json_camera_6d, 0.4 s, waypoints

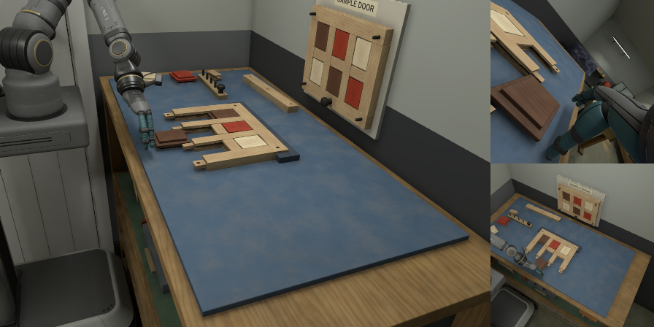R -234 -57 972, 3 95 31, 40 27 -88, 81, tips 13 -10 104, 18 88 104, 3 88 105. Base. Camera 482, 6 -87 -49
{"arm": {"position": [-0.234, -0.057, 0.972], "rotation": [0.918, -0.147, 0.368, 0.396, 0.272, -0.877], "gripper": 0.081, "thumb": [0.013, -0.010, 0.104], "index": [0.018, 0.088, 0.104], "middle": [0.003, 0.088, 0.105]}, "base": [0.000, 0.000, 0.000]}

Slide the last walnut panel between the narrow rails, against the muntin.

{"arm": {"position": [-0.204, -0.043, 0.952], "rotation": [0.918, -0.147, 0.369, 0.396, 0.269, -0.878], "gripper": 0.081, "thumb": [0.013, -0.009, 0.103], "index": [0.018, 0.088, 0.104], "middle": [0.003, 0.088, 0.105]}, "base": [0.000, 0.000, 0.000]}
